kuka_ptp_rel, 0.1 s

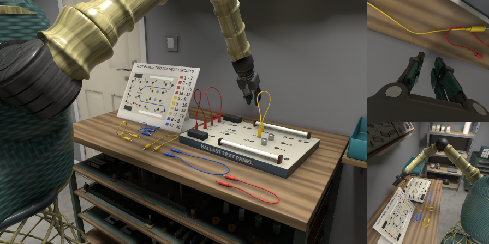R joints 128 5 9 87 -49 -6 36, 983 -169 123, 61 9 -79, -16 99 -1, 26. Torso joints 637. Base. Camera -119 -817 441, 67 67 -33, 70 -71 -2

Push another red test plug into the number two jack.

PTP_REL {A1 -1.49, A2 4.04, A3 5.79, A4 -0.62, A5 0.57, A6 -3.09, A7 -9.63}
SET_torso({t1 -3.0})
SET_base({forward 0.0, left 0.0, turn_left 0.05})
